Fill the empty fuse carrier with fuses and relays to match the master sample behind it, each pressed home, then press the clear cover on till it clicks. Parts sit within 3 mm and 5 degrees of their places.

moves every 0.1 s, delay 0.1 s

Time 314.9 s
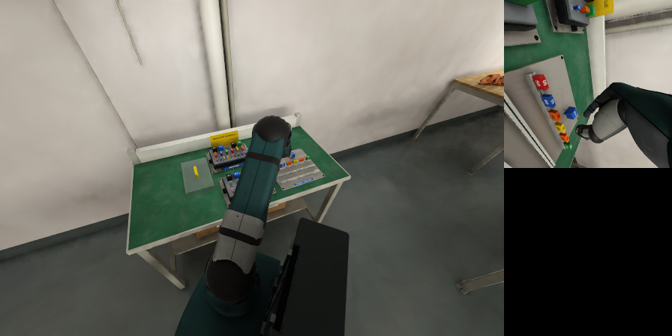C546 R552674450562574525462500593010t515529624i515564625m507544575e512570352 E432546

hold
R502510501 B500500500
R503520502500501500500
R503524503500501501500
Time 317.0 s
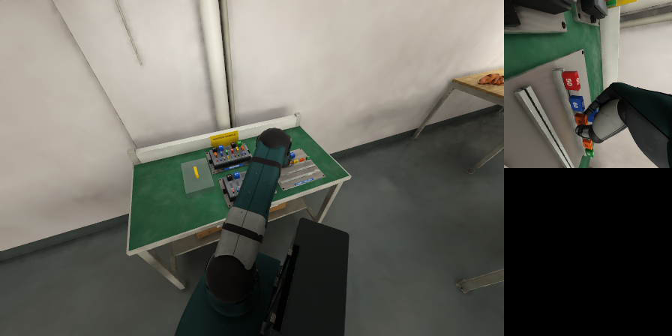C546 R554692451562575524464500593010t515529624i515564625m507544575e515583358 E432546

hold
Ri500496500
Rt500504500i500496500
Rt500503500i500496500
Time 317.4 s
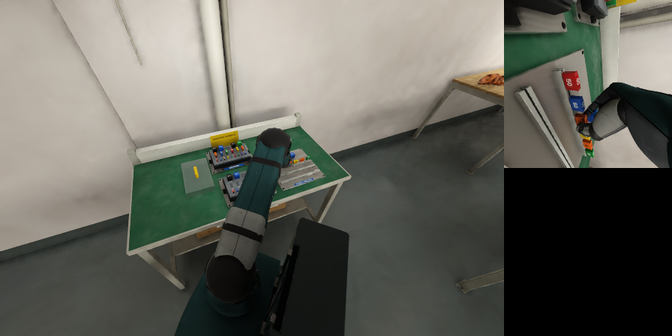C546 R554692451562575524464500593003t515534624i516560625m507544575e515583358 E432546

Rt500503500i500496500
Rt500504500i500496500
Rt501500500i500499500
Rt501507498i501493498m500500498
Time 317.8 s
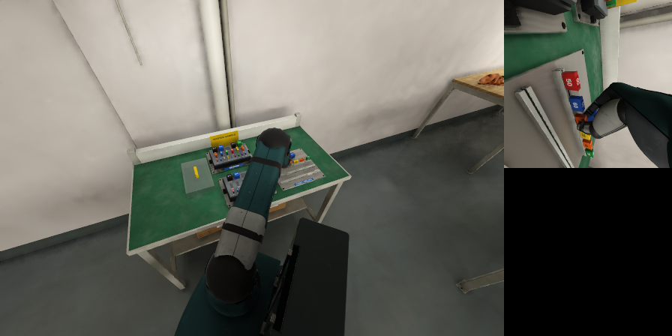C546 R554692451562575524464500593000t515536625i516558626m507544575e515583358 E432546

Rt501513495i502487495m500500497
Rt502517493i503483493
Rm500500497
Rt502517494i503483493m500500497
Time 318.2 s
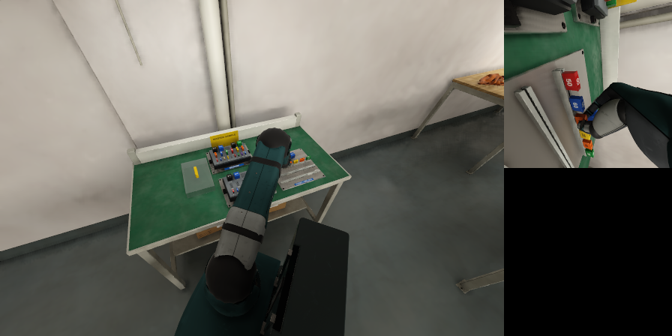C546 R554692451562575524464500593000t515538624i516556625m507544571e515583358 E432546

Rm500500497
Rm500500497
Rm500500497
R500494499
R500487500m500500497
R501479502
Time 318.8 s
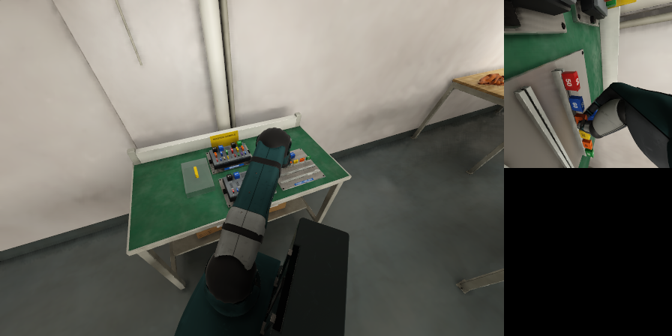C546 R554690451562575524464500593000t515538624i516556625m507544567e514581357 E432546

R501474504
R502470513m500500497
R504470523
R506478533
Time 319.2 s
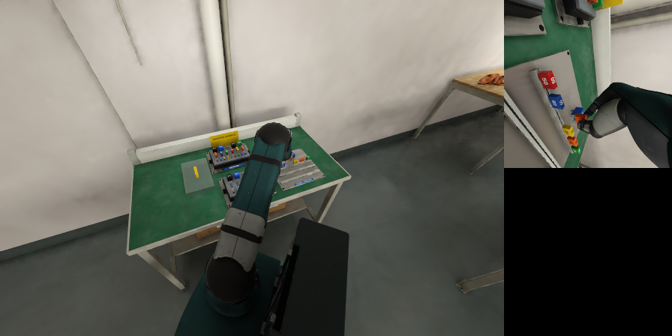C546 R555678455562575524463500593000t515538624i516556625m507544564e513577356 E432546

R506490538500499500500
R505497536
R504499530
R502500517501500500500
